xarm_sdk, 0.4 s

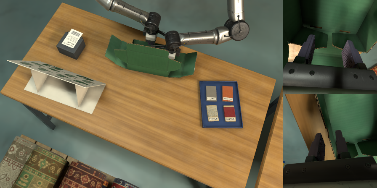R 346 8 98, 0 0 -100, 98 19 0, 26. L 397 143 84, 1 1 -100, -98 -21 -1, 59. Base. Camera 1174 362 1449, -35 -18 -92, -44 90 -1
right.set_servo_cartesian([345.6, 8.3, 97.7, 179.9, 0.1, 100.9])
right.set_gripper_position(233)
left.set_servo_cartesian([397.2, 143.3, 84.2, -179.6, 0.4, -78.1])
left.set_gripper_position(536)
base.move(0.0, 0.0, 0.0)

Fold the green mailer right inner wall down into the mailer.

right.set_servo_cartesian([366.1, -38.5, 113.5, 179.9, 0.0, 85.0])
right.set_gripper_position(586)
left.set_servo_cartesian([396.5, 142.9, 76.3, -180.2, 0.2, -78.0])
left.set_gripper_position(544)
